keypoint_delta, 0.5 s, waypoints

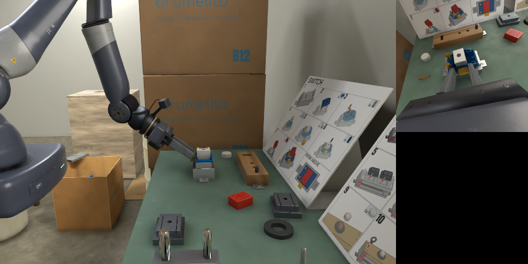R -29 265 807, 81 58 -2, 2 -7 -100, 32. Base. Camera 329, 0 25 97, 100 1 0

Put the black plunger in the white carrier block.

R526454484498501496498503508 B500500500
